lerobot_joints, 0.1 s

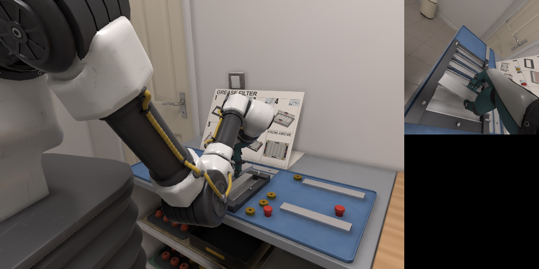R joints 23 8 91 39 -92 -54, 518 -192 920, 5 -2 -100, 49 87 1, 25, tips 15 26 124, 24 66 125, 6 66 125, -10 43 56, -22 42 50. Torso joints 441. Base. Camera -191 -405 1284, 88 37 -30, 37 -93 -7
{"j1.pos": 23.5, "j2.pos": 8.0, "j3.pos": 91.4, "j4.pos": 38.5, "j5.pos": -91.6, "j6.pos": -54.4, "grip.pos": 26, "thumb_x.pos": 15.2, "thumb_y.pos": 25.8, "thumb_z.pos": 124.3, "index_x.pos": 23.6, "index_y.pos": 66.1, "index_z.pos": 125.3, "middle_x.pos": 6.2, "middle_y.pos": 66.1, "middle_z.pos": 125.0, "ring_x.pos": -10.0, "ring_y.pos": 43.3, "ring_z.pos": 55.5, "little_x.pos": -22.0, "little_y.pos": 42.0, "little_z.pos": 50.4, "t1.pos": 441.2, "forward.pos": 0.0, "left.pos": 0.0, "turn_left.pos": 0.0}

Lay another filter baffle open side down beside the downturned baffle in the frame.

{"j1.pos": 27.9, "j2.pos": 5.4, "j3.pos": 84.7, "j4.pos": 38.6, "j5.pos": -93.7, "j6.pos": -61.9, "grip.pos": 11, "thumb_x.pos": 16.7, "thumb_y.pos": 39.9, "thumb_z.pos": 120.5, "index_x.pos": 22.8, "index_y.pos": 59.7, "index_z.pos": 123.7, "middle_x.pos": 6.0, "middle_y.pos": 59.7, "middle_z.pos": 122.9, "ring_x.pos": -10.1, "ring_y.pos": 43.6, "ring_z.pos": 55.4, "little_x.pos": -21.4, "little_y.pos": 41.6, "little_z.pos": 50.6, "t1.pos": 441.2, "forward.pos": -0.1, "left.pos": -0.1, "turn_left.pos": 0.0}
